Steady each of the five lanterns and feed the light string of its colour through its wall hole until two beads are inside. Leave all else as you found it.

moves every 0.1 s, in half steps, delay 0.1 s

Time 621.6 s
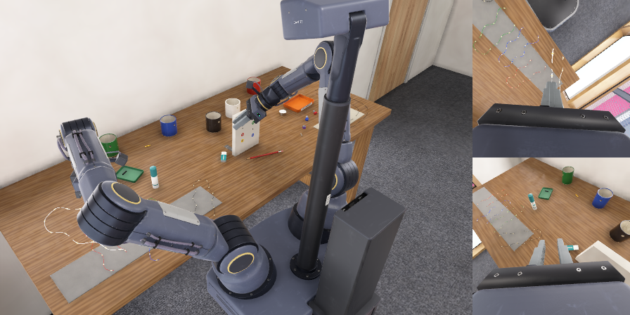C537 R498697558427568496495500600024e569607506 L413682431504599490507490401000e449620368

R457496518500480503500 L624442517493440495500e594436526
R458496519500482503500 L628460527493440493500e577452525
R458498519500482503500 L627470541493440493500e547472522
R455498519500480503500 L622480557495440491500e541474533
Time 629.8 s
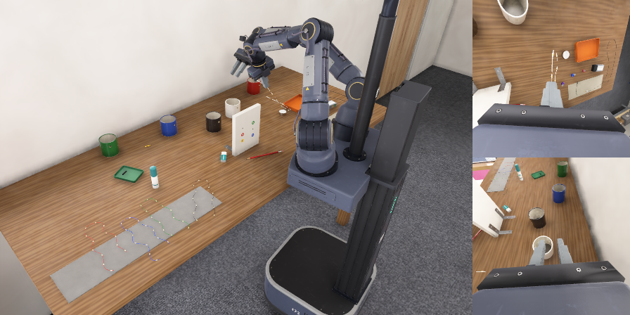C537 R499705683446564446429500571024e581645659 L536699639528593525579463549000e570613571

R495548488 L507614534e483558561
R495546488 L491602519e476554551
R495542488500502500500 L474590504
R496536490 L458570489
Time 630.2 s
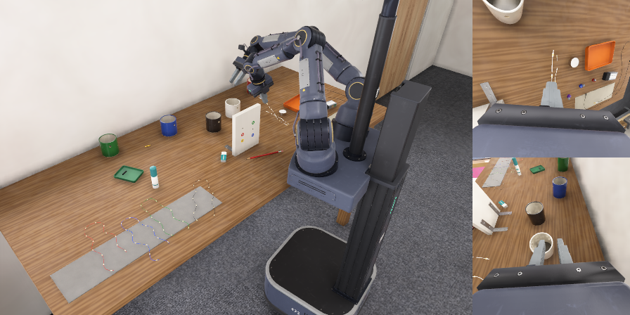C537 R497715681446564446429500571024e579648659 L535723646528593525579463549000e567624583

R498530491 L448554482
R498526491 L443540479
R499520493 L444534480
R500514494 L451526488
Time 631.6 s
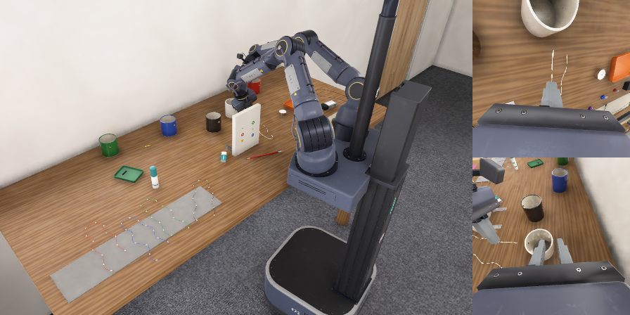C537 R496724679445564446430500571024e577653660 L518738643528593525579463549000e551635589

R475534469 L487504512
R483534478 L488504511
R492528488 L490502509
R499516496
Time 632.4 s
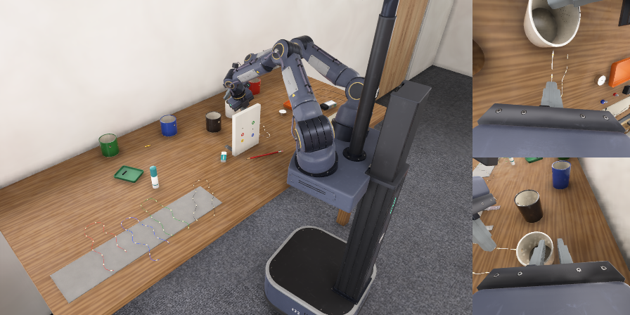C537 R490734673445564446430500571024e573658658 L514739647528593525579463549000e548639591

R502498496500500500500
R503498497
hold
hold
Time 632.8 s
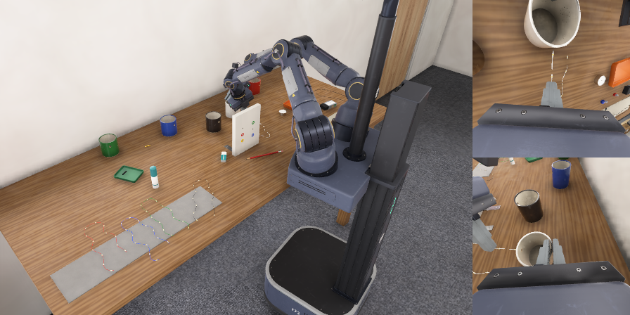C537 R490734673446564446430500571007e573658658 L514739647528593525579463549000e548639591

hold
R500498497500500500497
hold
hold
L499498499
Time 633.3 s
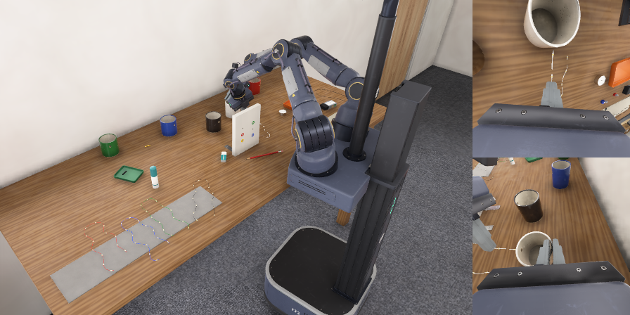C537 R490734674445564446430500571006e573659658 L514739647528593525579463549000e548639591

L497498500
L496498504
L492500510
L488500514
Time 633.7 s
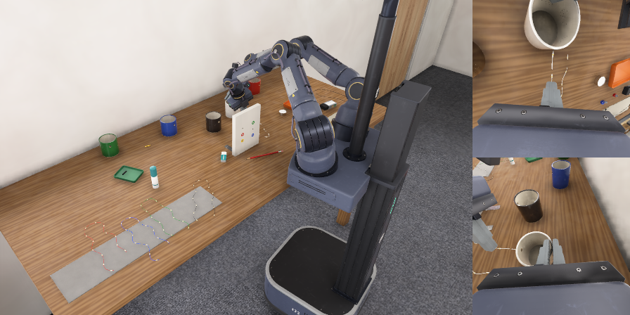C537 R490734674445564446430500571006e573659658 L514739648528593525579463549000e548640591

L488500514
L488498516
L489498515
L492498510
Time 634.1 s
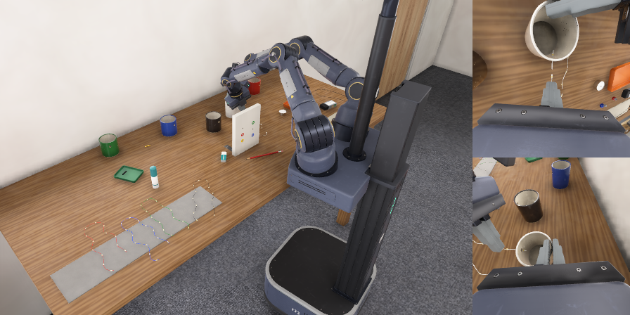C537 R490734674445564446430500571006e573659658 L511739651528593525579463549000e546643592

hold
hold
hold
L496498504
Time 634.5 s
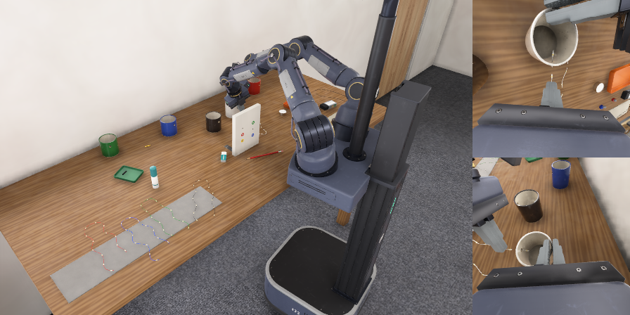C537 R490734674445564446430500571006e573659658 L510739652528593525579463549000e545644593

L490498512501500501500
L485498516506500503500
L486498518508500506500
R502498496500500500505 L486498518514500509500e500504503
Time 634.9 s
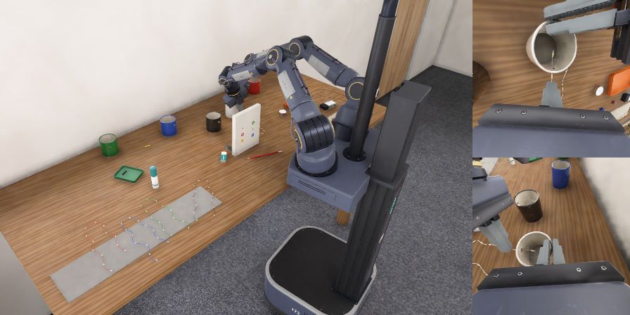C537 R490734674445564446430500571006e573659658 L508739655527592527579463548000e544646593

L488498516518500511500e501498501
L490498512517500509500
L493496507511500506526
hold
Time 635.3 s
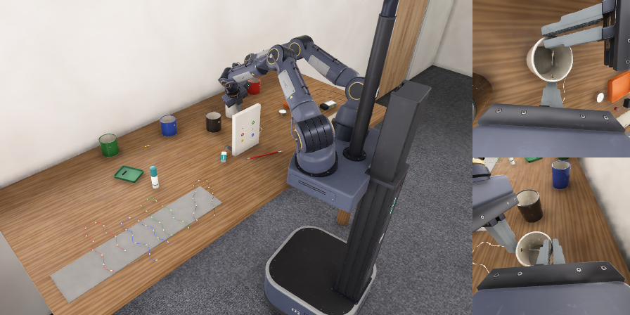C537 R490734673445564446430500571006e573658658 L505739659521591537582463544000e544645593

L499498499501500501500
hold
hold
hold
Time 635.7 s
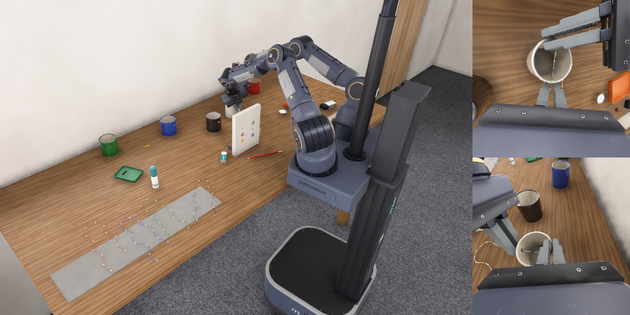C537 R490734673445564446430500571006e573658658 L505739659520590538582463544016e544644593

hold
hold
L503500494500502500500
L514502479500508500500
L523502466500514500500
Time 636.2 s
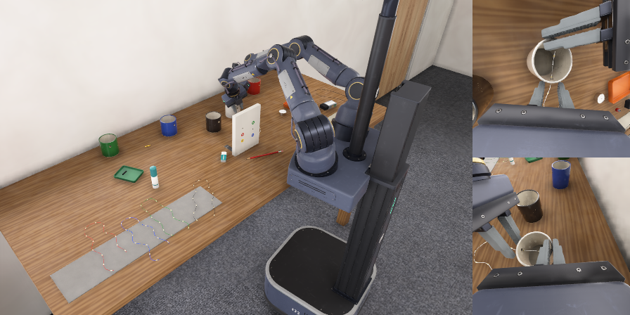C537 R490734673445564446430500571006e573658658 L505739659520590538582463543026e544644593

L518500473500512500500
L508500488
hold
hold
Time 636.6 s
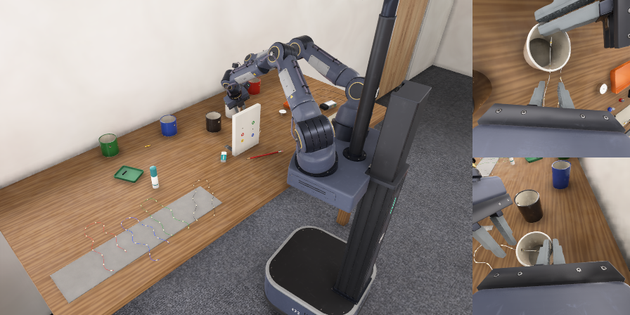C537 R490734673445564446430500571006e573658658 L508739655523590536585463537026e545641591

L499508496
L497518494500500500474
hold
L500504497
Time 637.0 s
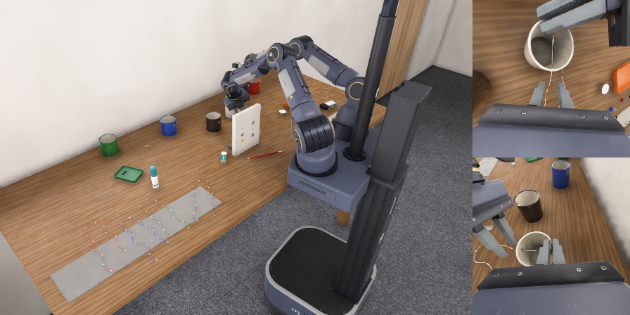C537 R490734673445564446430500571006e573658658 L508741654523590536585463537026e544643592

hold
hold
hold
hold
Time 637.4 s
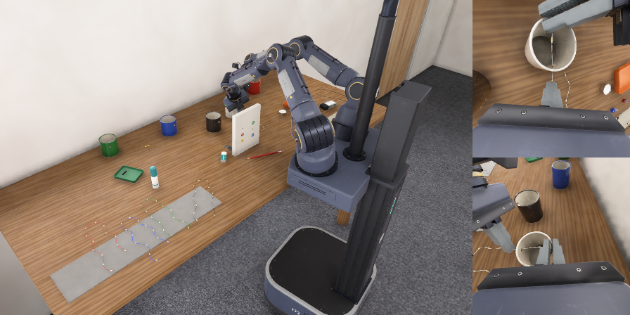C537 R490734673445564446430500571006e573658658 L508742654523590536585463537000e544643592

L497496506
L494494514
L491492519
L491492517
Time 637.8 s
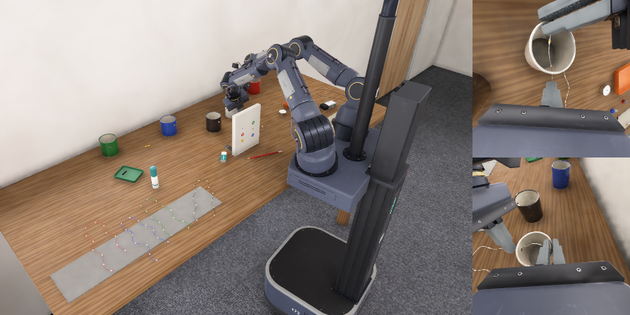C537 R490734673445564446430500571006e573658658 L507742656523590536585463537000e543644592

L495494510
hold
hold
L500498497
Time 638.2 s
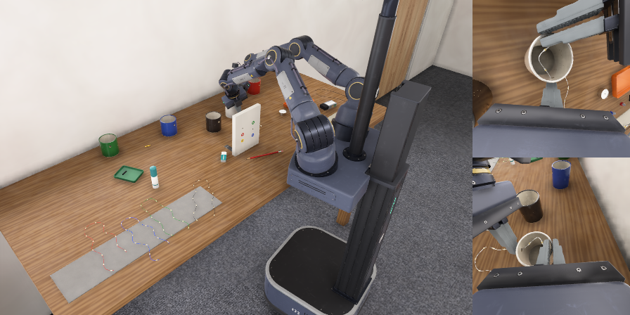C537 R490734673445564446430500571006e573658658 L506741658523590536585463537000e543646593

R501498499500500500510
R500498500500500500509
hold
hold
R500496497 L500498497501500501526
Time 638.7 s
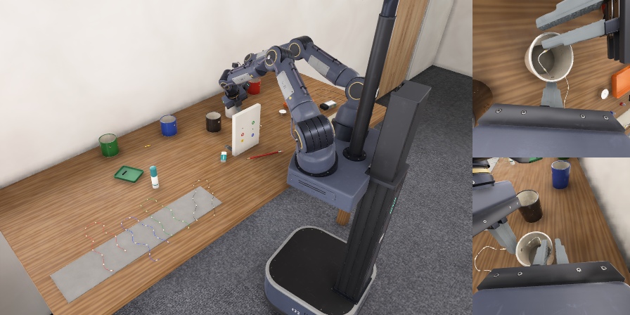C537 R490734674445564446430500571016e573659658 L506741658523590536585463537000e543646593

R503492500
R510486505
R515478511
R518470514500500500504 L502498496
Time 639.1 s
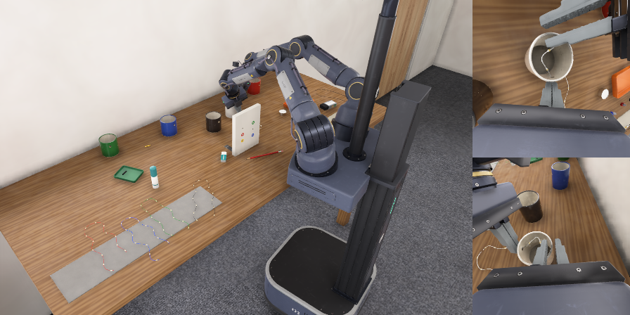C537 R491732675445564446430500571015e574658659 L506741658523590536585464537008e543645593

R519460515 L501488489
R519454512500500500507 L498472483
R517454509 L498454477
R513462505 L500442473
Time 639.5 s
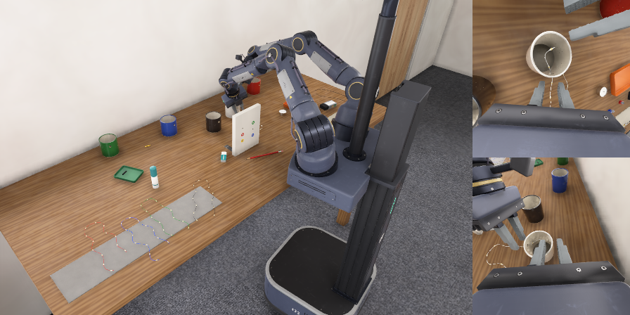C537 R495724678445564446430500571022e577653659 L506737656522590537585464537026e543643592

R508472503 L501448477
R507480502 L501464483
R503488500 L502482490e504496499
Le503502503
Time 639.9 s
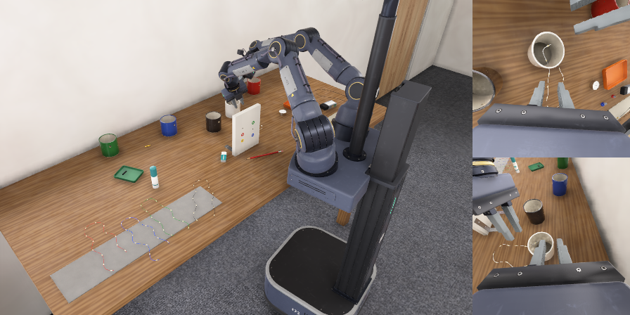C537 R496719679445564446430500571022e579650659 L505728652522590537585464537026e545635588

hold
hold
R511486506
R520474517
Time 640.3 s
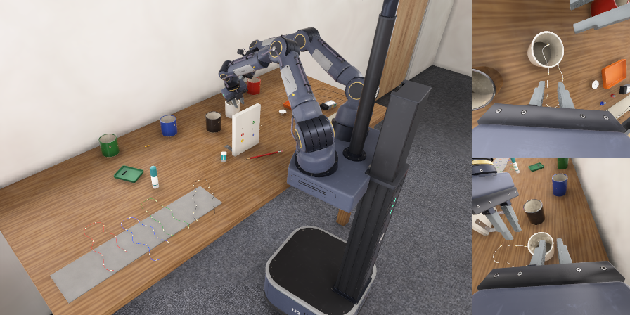C537 R496719679445564446430500571022e579650659 L506728652523590536585464537026e546635588

R526470522
R523474520
R515482511
hold
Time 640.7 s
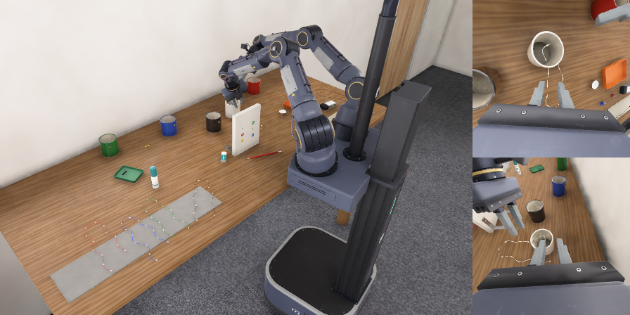C537 R501713684445564446430500571022e582647661 L506728652522590536586464537026e546635588

hold
hold
R504496496501502499500 L494492481500508500500
R509496495 L483486461499518501500
R513494496500504500500 L471478432497532503500
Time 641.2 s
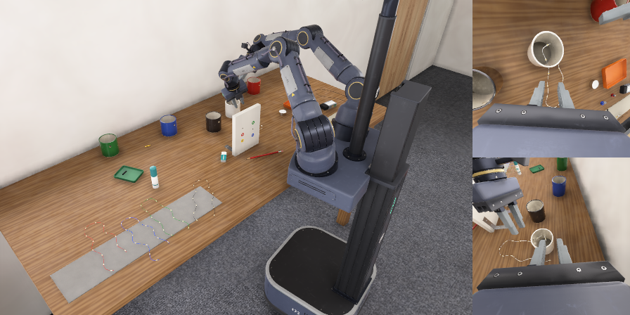C537 R501713684445564446430500571022e582647661 L505728651523590536586464536026e545635587

R516494497500508500500 L462472410496544504500
R521492497501510499500e512468489 L453470389495552507500e462480467
R526490493503510500500e513464485 L451470380495556507497
R531490493501512499500e520462487 L447474373495560507500
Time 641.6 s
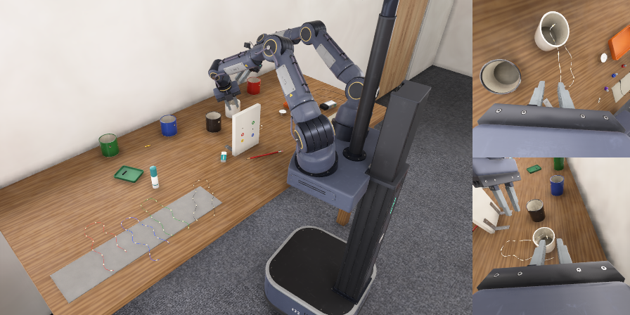C537 R504712684443565449434500575022e585641659 L498723635529592526594467510026e538630581

R534490496501514499500 L445480374497560508500
R537488496501516499500 L444484373497562508500
R541488495501518499500 L445488374497560508496
R546486494500518497500 L444490373498560510500
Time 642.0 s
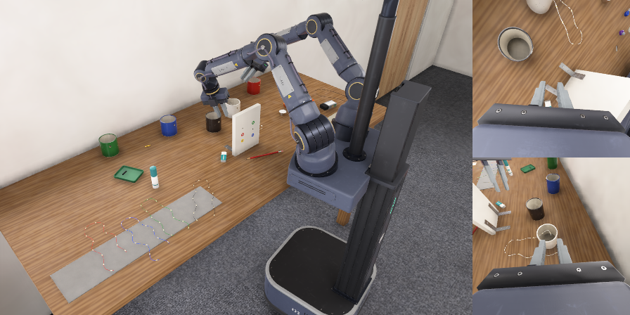C537 R511710684439565456442500581022e591632657 L486718609532594511591473470023e531626572

R548486494500520497500 L444492370500560508500
R548486494501520499500 L445494374500560508500
R548486497501520499500 L445496374500560508497e474492462
R548486497500518497500 L446496376502560509500
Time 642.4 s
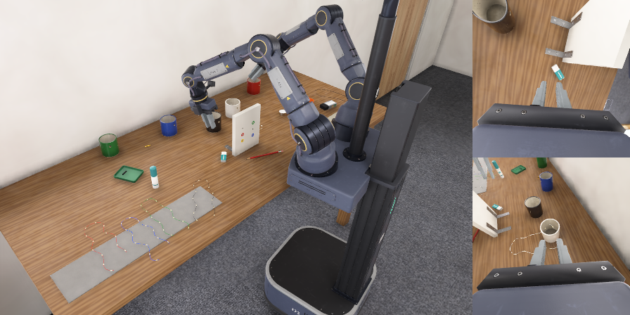C537 R521708683434566466454500589022e599622653 L474717583528596498572478434019e524623562

R547486495500518497500 L446496376502560509500
R548486494501520499500 L445496374502560509500
R550486495501520499500 L447498373504560507500
R548488497500520497500 L448498377505560506500
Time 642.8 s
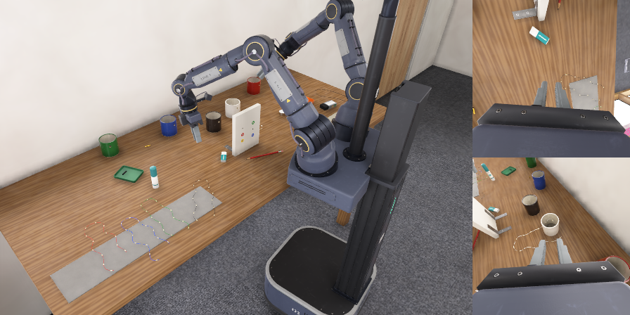C537 R531705682430567476467500594022e608615648 L463716557519598490538483409016e519620552

R547488495500520497500 L449498376505560506500
R547486495500518497500 L451500377505560506500
R548486497500518497500 L452502376505560506500
R548488497500518497500 L454504375507560505500e475510434
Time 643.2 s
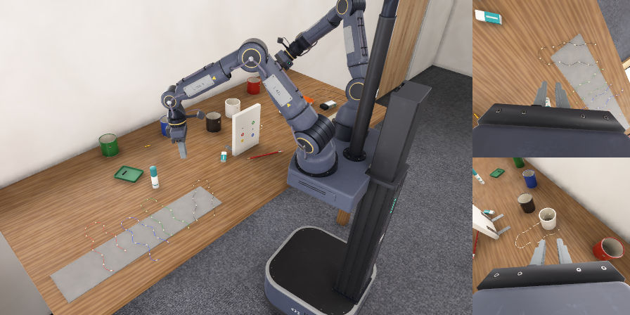C537 R539703681429568485479500598022e617609643 L453716534511599488503488401016e514619537

R545488497500518497500 L456506375507560505500e474516432
R541488498501516499500 L459508378508560503500e472520431
R537490496501514499500 L462512375508562503500
R533492497499514499500 L464522374508562500500
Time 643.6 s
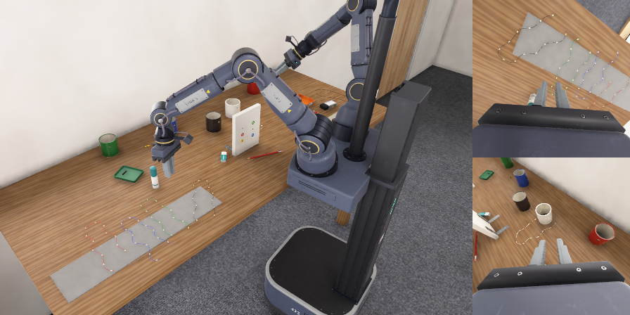C537 R550701681429570495493500600022e625605638 L442718505503600491456493410016e508622523

R528492499499512499500 L467532381508560500500
R524494500500508500500 L474542397507556499500
R520494498501506499500 L481548414506548500500
R516496499500506500500 L486542440504536499500
